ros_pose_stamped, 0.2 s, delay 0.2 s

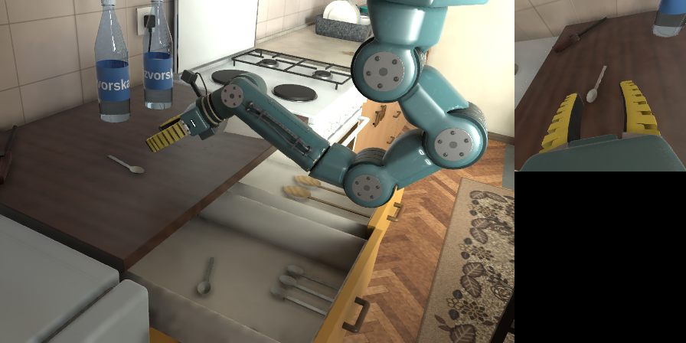R 195 -410 931, 53 -62 -57, -76 -65 0, 63. Base. Camera 646 423 1359, -59 -65 -47, -77 63 9
pose: {position: {x: 0.1955, y: -0.4096, z: 0.9311}, orientation: {x: 0.806, y: -0.368, z: 0.420, w: 0.193}}
gripper: {position: 0.0627}
base: {forward: 0.0000, left: 0.0000, turn_left: 0.000}

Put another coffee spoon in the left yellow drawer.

pose: {position: {x: 0.2240, y: -0.4178, z: 0.9119}, orientation: {x: 0.806, y: -0.369, z: 0.420, w: 0.196}}
gripper: {position: 0.0620}
